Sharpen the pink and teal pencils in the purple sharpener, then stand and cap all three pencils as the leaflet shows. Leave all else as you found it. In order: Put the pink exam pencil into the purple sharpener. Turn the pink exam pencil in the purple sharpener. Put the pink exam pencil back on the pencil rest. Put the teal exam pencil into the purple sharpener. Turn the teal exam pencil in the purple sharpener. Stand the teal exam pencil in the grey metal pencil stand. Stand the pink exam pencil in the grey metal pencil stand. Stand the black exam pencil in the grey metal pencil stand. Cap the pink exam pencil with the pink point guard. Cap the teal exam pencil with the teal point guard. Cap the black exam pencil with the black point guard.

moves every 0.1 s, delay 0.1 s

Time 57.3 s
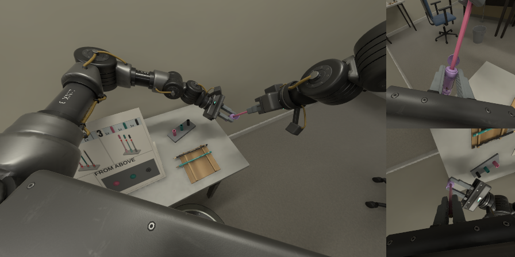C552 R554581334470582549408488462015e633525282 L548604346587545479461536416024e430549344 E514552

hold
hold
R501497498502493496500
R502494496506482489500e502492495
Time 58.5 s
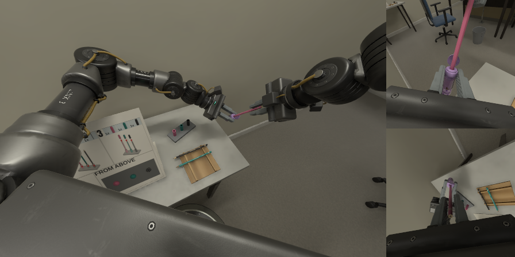C552 R555580333470582549513555417015e634523281 L548604346587545479461536415024e430549344 E514552

R499500500519449468500e499496500
R500499500519448469500
R500499499519449469500
R500500500519448469500
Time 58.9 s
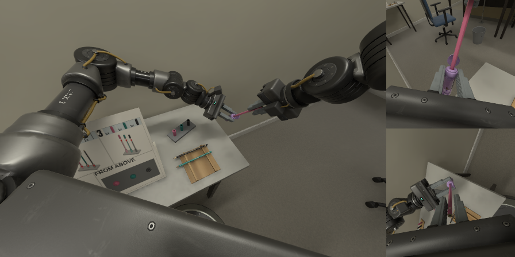C552 R555580333470582549581549467015e633522281 L548604346587545479461536415024e430549344 E514552

R500500500519448468500e500498500
R500500500519448468500
R500500500519448469500
R500500500519447469500e501498498
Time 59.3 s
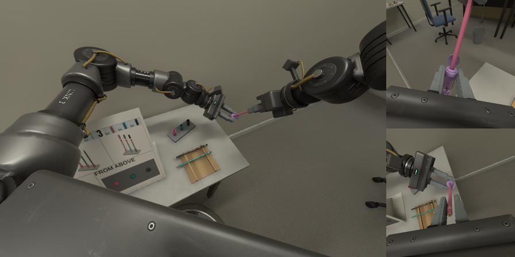C552 R555580333470582549591508541015e633522281 L548604346587545479461536415024e430549344 E514552

R500500500519448469500
R500499500519448469500
R500500499519448469500
R500500500519448469500
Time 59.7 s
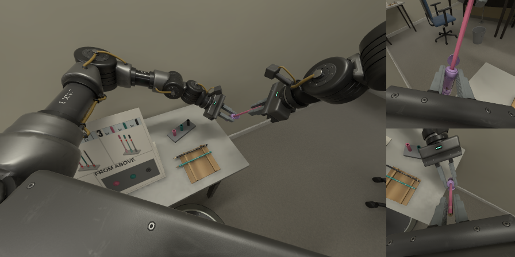C552 R555580333470582549526458587015e633521281 L548604346587545479461536415024e430549344 E514552

R500500500519448468500e501497499
R500499500519448468500
R500499500518452471500
R500500500515460476500
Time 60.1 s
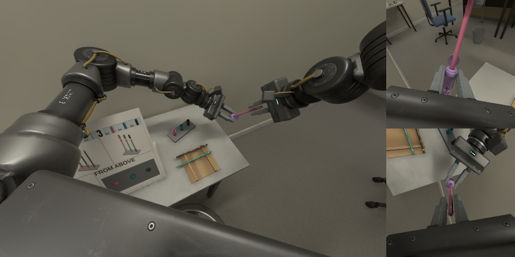C552 R555580333470582549455443568015e633521281 L548604346587545479461536415024e430549344 E514552

R500501500510473484485
R500500499505487492500
R500500499501496497500
hold
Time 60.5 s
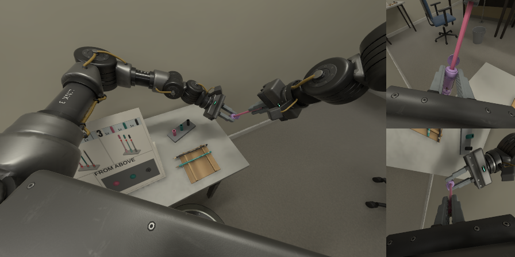C552 R555580333470581550426447542006e633521280 L548604346587545479461536416024e430549344 E514552

R499501501497506504500
R499504502493518511500
R498506503489531519500e497501503
R498506503484543526500
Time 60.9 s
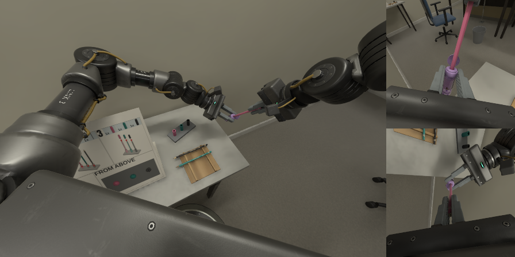C552 R554580333470582549439444556006e633522281 L548605347587546479461536415024e430549344 E514552

R498505502482549529500
R499504502481552531500
R499504502481553532500
R499503502481553532500
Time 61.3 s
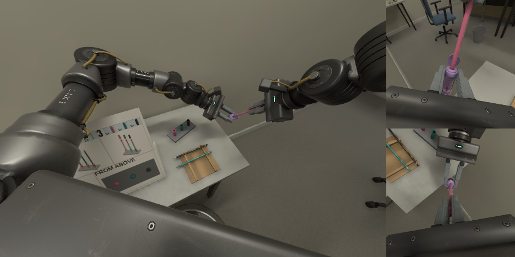C552 R554581334470582549510451587006e633522281 L547605347586546479461536415024e430549344 E514552

R499503501481553532500e498501502
R499503501481553532500
R499503502481553532500
R499503502481553532500
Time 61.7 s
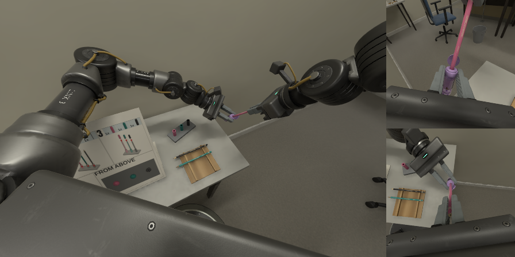C552 R554581333470582549579493561006e633523282 L547605347586546479461536415024e430549344 E514552

R499503502480553532500
R499503502481553532500e498501502
R499503502481553531500
R499503501481553531500
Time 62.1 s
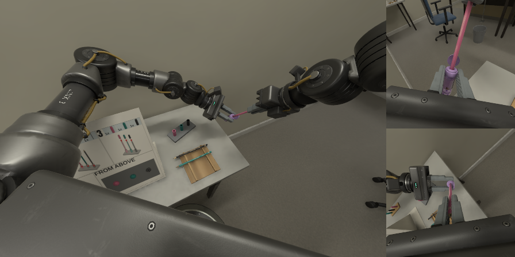C552 R554581333469582549591540491006e633524282 L547605347586546479461536415024e430549344 E514552

R500503502480553531500
R500503502481553532500
R500503502481553531500e499501502
R499503501481553531500
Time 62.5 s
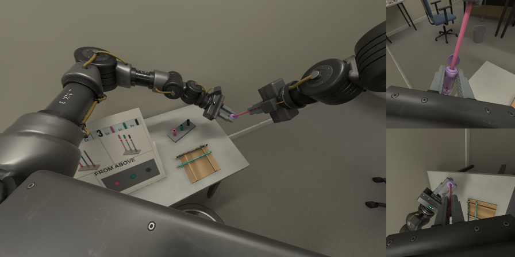C552 R554581334469581549538558428006e633524282 L547605347586546479461536415024e430549344 E514552

R499503501480553531500
R499503501480553532500
R500504502481552531500e499502502
R500504502481552531500e499502502
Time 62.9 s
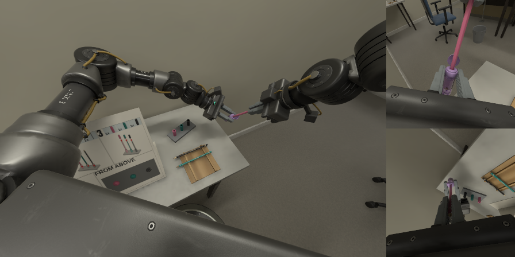C552 R554581334470582549457534416006e633525282 L547605347586546479461536415024e430549344 E514552

R499503501482549529500e499501502
R499503501485541524500
R499503501490529517500
R500504502495515509500
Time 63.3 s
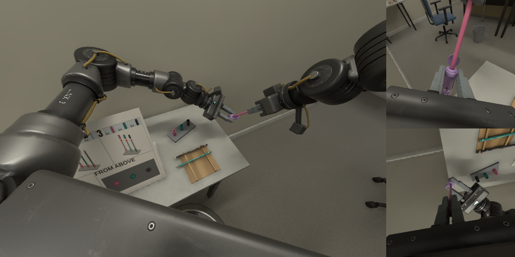C552 R554581334470582549410492458006e633525283 L547605347586546479461536415024e430549344 E514552

hold
hold
R499503501
hold
